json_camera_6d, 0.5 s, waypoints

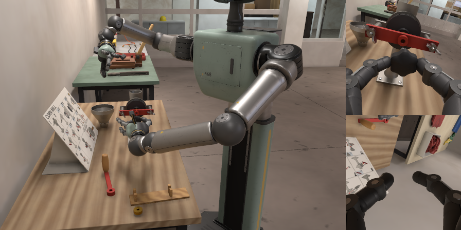R -301 -196 1356, 11 82 -56, 46 -55 -70, 24, tips 0 -22 145, 23 100 131, 0 20 146, -23 101 131. L -155 26 1317, -13 -37 92, 98 -20 6, 29, tips 0 24 145, 23 -79 145, 0 -22 146, -23 -77 145. Base. Camera 696, 1 -93 -36
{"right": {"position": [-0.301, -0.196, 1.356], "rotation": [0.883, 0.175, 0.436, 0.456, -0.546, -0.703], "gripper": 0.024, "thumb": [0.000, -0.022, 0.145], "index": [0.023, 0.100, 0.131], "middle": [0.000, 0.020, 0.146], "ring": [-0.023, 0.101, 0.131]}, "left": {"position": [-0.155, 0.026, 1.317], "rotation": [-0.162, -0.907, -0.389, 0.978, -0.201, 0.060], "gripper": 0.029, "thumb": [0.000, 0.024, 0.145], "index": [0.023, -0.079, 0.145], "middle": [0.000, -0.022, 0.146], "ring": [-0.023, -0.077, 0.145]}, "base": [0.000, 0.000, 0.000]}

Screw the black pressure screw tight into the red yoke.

{"right": {"position": [-0.300, -0.196, 1.355], "rotation": [0.882, 0.174, 0.438, 0.456, -0.546, -0.703], "gripper": 0.024, "thumb": [0.000, -0.022, 0.144], "index": [0.023, 0.104, 0.128], "middle": [0.000, 0.021, 0.146], "ring": [-0.023, 0.103, 0.129]}, "left": {"position": [-0.159, 0.018, 1.339], "rotation": [-0.189, -0.905, -0.382, 0.975, -0.218, 0.034], "gripper": 0.014, "thumb": [0.000, 0.018, 0.143], "index": [0.023, -0.079, 0.145], "middle": [0.000, -0.012, 0.143], "ring": [-0.023, -0.078, 0.145]}, "base": [0.000, 0.000, 0.000]}
